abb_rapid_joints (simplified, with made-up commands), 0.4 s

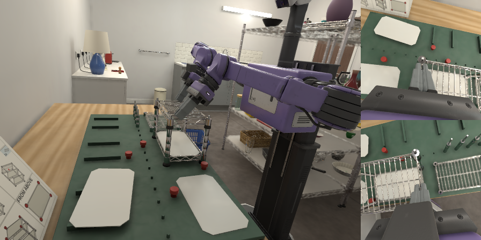R joints 117 39 79 119 -69 -95 110, 491 -82 196, 49 1 -87, 0 -100 -1, 3. L joints 96 51 96 117 -88 -99 -82, 560 158 197, 63 0 -78, 0 -100 0, 3. Torso joints 674. Base. Camera 771 807 407, -30 -90 -32, -95 28 10
T_ROB_R: MoveAbsJ [117.2,38.5,78.6,119.0,-68.9,-94.8,110.2], v10, fine, tool0;
T_ROB_R: g_MoveTo 3.4;
T_ROB_L: MoveAbsJ [95.6,50.7,96.0,117.4,-87.7,-98.8,-82.4], v10, fine, tool0;
T_ROB_L: g_MoveTo 3.4;
Set_torso [673.9];
Set_base [0.0,0.0,0.0];

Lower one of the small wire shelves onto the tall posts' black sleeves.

T_ROB_R: MoveAbsJ [117.2,38.5,78.5,118.9,-68.9,-94.8,110.1], v10, fine, tool0;
T_ROB_R: g_MoveTo 20.4;
T_ROB_L: MoveAbsJ [95.4,50.9,96.1,117.4,-87.8,-98.3,-83.2], v10, fine, tool0;
T_ROB_L: g_MoveTo 20.4;
